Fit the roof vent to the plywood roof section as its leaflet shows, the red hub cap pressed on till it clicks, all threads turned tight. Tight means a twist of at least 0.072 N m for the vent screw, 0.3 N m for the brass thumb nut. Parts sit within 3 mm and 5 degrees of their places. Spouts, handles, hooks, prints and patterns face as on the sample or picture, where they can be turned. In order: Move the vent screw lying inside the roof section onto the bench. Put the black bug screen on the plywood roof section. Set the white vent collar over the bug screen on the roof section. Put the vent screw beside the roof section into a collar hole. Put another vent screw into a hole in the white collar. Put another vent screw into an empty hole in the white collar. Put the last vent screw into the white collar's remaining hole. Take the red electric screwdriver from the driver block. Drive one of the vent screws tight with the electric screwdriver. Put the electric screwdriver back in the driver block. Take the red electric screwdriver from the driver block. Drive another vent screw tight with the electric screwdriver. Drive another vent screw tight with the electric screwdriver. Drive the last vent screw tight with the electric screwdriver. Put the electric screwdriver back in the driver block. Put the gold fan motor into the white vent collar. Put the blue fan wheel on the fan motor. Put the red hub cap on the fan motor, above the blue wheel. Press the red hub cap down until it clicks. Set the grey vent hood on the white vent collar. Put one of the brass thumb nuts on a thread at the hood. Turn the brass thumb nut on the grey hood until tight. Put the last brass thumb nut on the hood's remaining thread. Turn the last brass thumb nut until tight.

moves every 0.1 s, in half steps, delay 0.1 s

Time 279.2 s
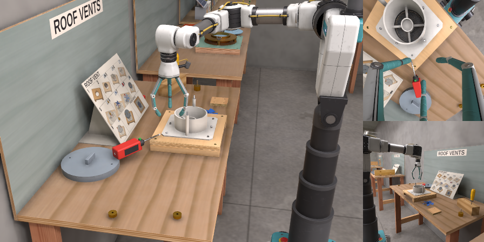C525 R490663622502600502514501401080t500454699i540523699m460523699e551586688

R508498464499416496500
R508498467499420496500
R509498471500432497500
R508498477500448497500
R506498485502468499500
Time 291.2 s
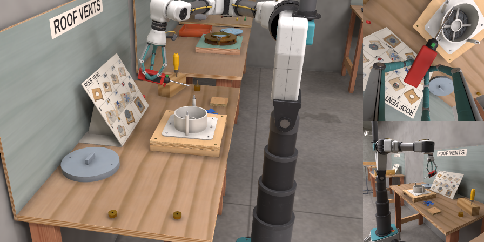C525 R469643668480598502502502400028t500464698i504512694m497512694e553580725

R542480633506540528500t500552482i468471477m530471478
R540480632507540530500
R539480633507540530500
R536482633511538532500
R533486632512538533500
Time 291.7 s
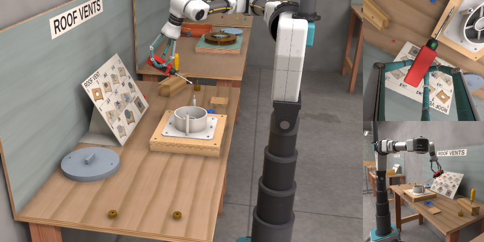C525 R476639699461591515470503405028t500464698i504512694m497512694e585581736

R530488632517536537500e620498508
R529492633523536541500
R525494631528534544500
R522500631533532545500
R518502631537532547500
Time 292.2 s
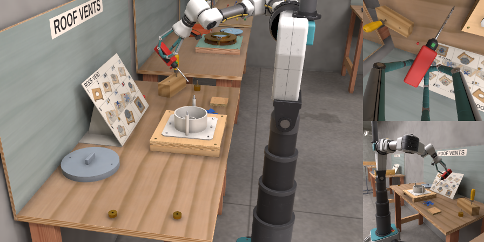C525 R480637726446577535448503414028t500464698i504512694m497512694e603581737

R515504631540530550500
R511506626540528550500
R511506619540526547500
R506508602537522543500
R503510585532518536500
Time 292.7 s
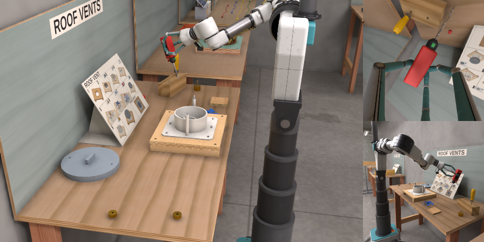C525 R482637755437544564430503429028t500464698i504512694m497512694e611583736

R500514564527514530500
R500516550525512527500
R499522538522510523500
R498524534521508522500
R496522528519506519500
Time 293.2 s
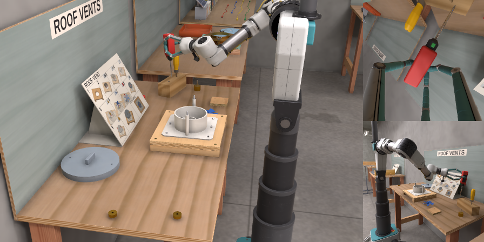C525 R482639771438514577422499437028t500464698i504512694m497512694e604590736

R497520522516504515500
hold
R501504504
hold
hold
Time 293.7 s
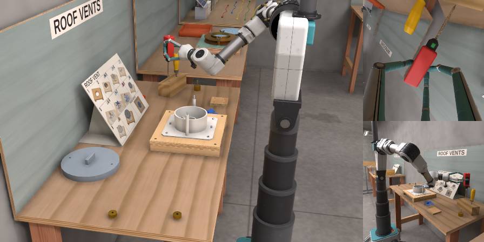C525 R481643776439502579421498439028t500464698i504512694m497512694e600593736

hold
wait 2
R501492494
Re496494501
hold
hold
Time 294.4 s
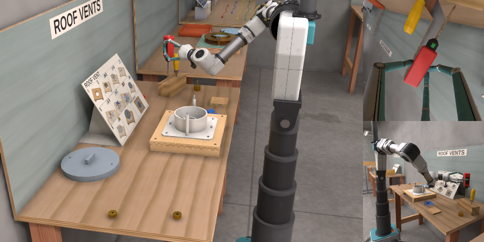C525 R481642776439503579421498439028t500464698i504512694m497512694e600593736

hold
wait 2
R502496496499502498500
R502496496498502494500m530470478
R504498495497500492500
R504502495
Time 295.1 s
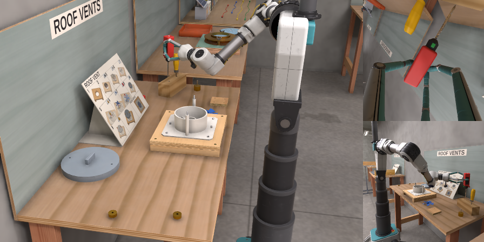C525 R481643775440504580420498440028t500464698i504512694m497512694e600592736

R502508496
R503510498499500498500
R500512497
R502510496
R502510496
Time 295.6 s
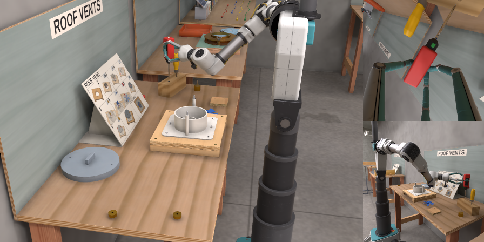C525 R481645775440507579420500439028t500464698i504512694m497512694e600592736

R502510496
R502510496
R502510496
R503510498
R502510499
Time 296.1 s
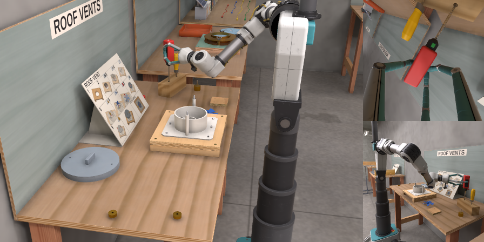C525 R481648775440507579420500439028t500464698i504512694m497512694e598594735

R500510497
R502508496
hold
R502498496
hold
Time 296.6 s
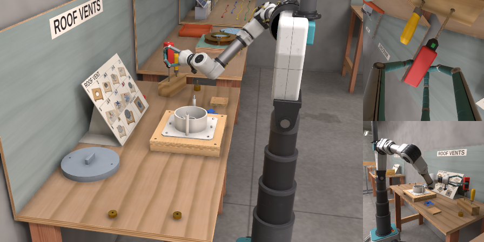C525 R482651775440507579420500439028t500464698i504512694m497512694e598595735

hold
R500510497
R502526496
R502540496
R502544496
R503542498m529469478
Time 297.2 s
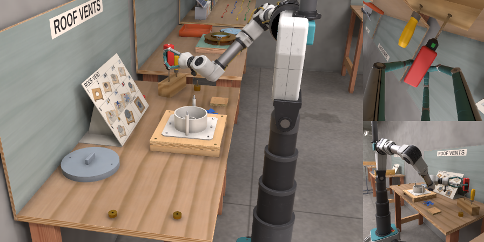C525 R481655775440507579420500439028t500464698i504512694m497512694e596597735

R502538496
R503528498
R502522496
hold
hold
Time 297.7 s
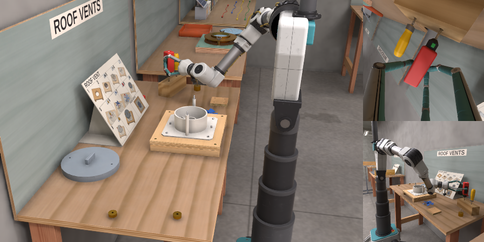C525 R481663775440507579420500439028t500464698i504512694m497512694e593601734

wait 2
R502496496t500540488i474479484m523476484
Rt500514498i491492496m508491496
Rt500499500i501500500m499500500
Rt500498500
Rt500498500i501500500m499500500
Rt500499500i501500500m498500500
Rt500495500i508503501m492503501
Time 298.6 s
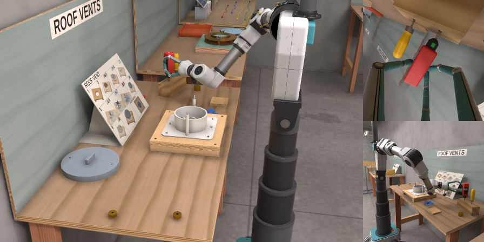C525 R481664775440507579420500439033t500460698i507513695m495513695e593601734

Rt500488500i525508503m474508503
Rt500487501i527509504m472509504
Rt500494501i520506503m479506503
Rt500501501i509502501
Rt500504501m497500501
